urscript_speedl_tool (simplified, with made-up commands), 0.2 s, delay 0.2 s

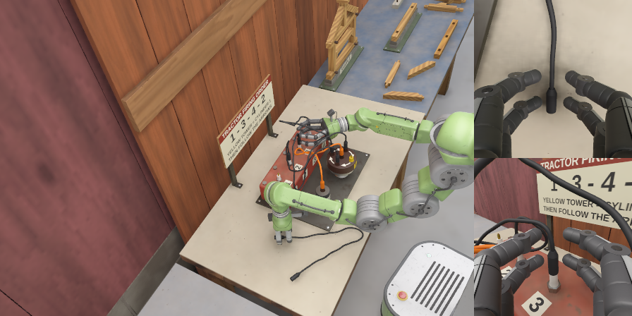R 54 1253 1253, -98 1 -18, -18 0 98, 23, tips 19 -20 147, 18 20 146, -18 19 147, -18 -20 147. L -51 1407 897, 0 100 0, -7 0 -100, 27, tips 18 21 146, 18 -21 146, -18 -21 147, -18 22 147. Base. Camera 1423, -12 73 68, 99 16 0

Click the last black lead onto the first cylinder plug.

right: speedl(in_tool([-0.003, -0.003, 0.002, 0.00, 0.00, 0.00]), a=5)
right: rq_move(207)
right: set_thumb([0.000, 0.000, 0.000])
right: set_index([0.000, 0.000, 0.000])
right: set_middle([0.000, 0.000, 0.000])
right: set_ring([0.000, 0.000, 0.000])
left: speedl(in_tool([0.002, 0.000, 0.006, 0.00, 0.00, 0.00]), a=5)
left: rq_move(201)
left: set_thumb([0.000, 0.000, 0.000])
left: set_index([0.000, 0.000, 0.000])
left: set_middle([0.000, 0.000, 0.000])
left: set_ring([0.000, 0.000, 0.000])
set_base([0.000, 0.000, 0.00])
